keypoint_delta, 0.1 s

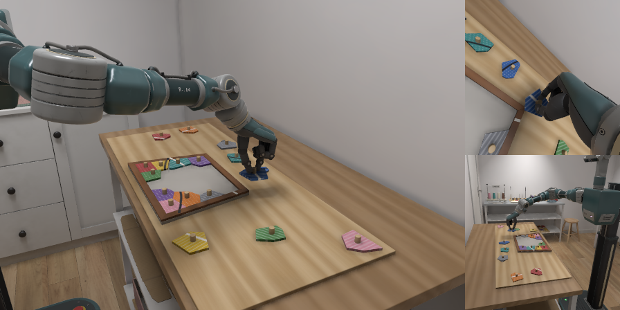R 51 372 838, 0 100 -1, 85 0 52, 2, tips 15 33 124, 16 56 126, 6 43 70, -10 41 62, -22 40 56. Base. Camera 460, 0 38 93, 100 1 0

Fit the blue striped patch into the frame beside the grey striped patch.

R449507514504499499491499502t501503499i501497498m500500501r500500500l500500500 B500500500
